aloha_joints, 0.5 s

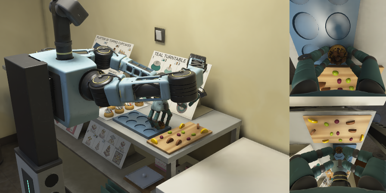R joints 107 61 -106 101 111 -78 -144, 480 -238 165, 0 28 -96, -100 -1 0, 18, tips 19 -17 109, 19 17 109, -19 17 109, -19 -17 109. L joints 89 -8 -108 62 -82 74 70, 471 -96 30, 0 0 -100, 100 1 0, 42, tips 19 29 131, 19 -28 131, -19 -28 131, -19 29 131. Torso joints 709. Base. Camera -552 -1180 774, 60 70 -37, 76 -65 -1
[1.551, -0.147, -1.887, 1.074, -1.439, 1.284, 1.215, 0.37, 0.019, 0.029, 0.131, 0.019, -0.028, 0.131, -0.019, -0.028, 0.131, -0.019, 0.029, 0.131, 1.869, 1.070, -1.843, 1.759, 1.932, -1.364, -2.510, 0.17, 0.019, -0.017, 0.109, 0.019, 0.017, 0.109, -0.019, 0.017, 0.109, -0.019, -0.017, 0.109, 0.709, 0.000, 0.000, 0.000]

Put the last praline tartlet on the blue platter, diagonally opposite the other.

[1.604, -0.105, -1.857, 1.129, -1.417, 1.322, 1.218, 0.39, 0.019, 0.030, 0.131, 0.019, -0.029, 0.131, -0.019, -0.028, 0.131, -0.019, 0.030, 0.131, 1.869, 1.070, -1.843, 1.760, 1.932, -1.364, -2.510, 0.17, 0.019, -0.017, 0.109, 0.019, 0.018, 0.109, -0.019, 0.018, 0.109, -0.019, -0.018, 0.109, 0.709, 0.000, 0.000, 0.000]
